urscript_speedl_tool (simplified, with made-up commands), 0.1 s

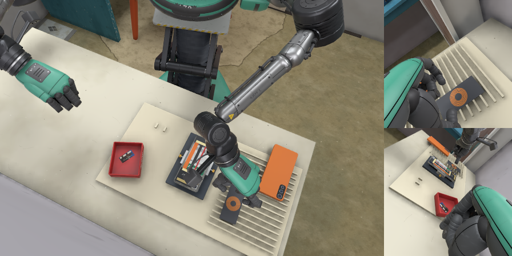R -281 592 356, 18 98 -9, 88 -20 -43, 0, tips 21 44 80, 18 47 124, 6 44 74, -10 40 67, -23 39 60. L 114 671 139, -8 99 -14, -86 1 51, 27, tips 16 -18 107, 16 -76 108, 6 -44 74, -10 -40 67, -21 -40 59. Base. Camera 720, 2 90 44, 100 -2 0

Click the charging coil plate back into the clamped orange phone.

right: speedl(in_tool([0.000, 0.000, 0.000, 0.00, 0.00, 0.00]), a=5)
right: rq_move(255)
right: set_thumb([0.000, 0.000, 0.000])
right: set_index([0.000, 0.000, 0.000])
right: set_middle([0.000, 0.000, 0.000])
right: set_ring([0.000, 0.000, 0.000])
right: set_little([0.000, 0.000, 0.000])
left: speedl(in_tool([-0.010, -0.006, 0.093, -0.01, 0.07, -0.08]), a=5)
left: rq_move(182)
left: set_thumb([0.000, 0.000, 0.000])
left: set_index([0.000, 0.000, 0.000])
left: set_middle([0.000, 0.000, 0.000])
left: set_ring([0.000, 0.000, 0.000])
left: set_little([0.000, 0.000, 0.000])
set_base([0.000, 0.000, 0.00])
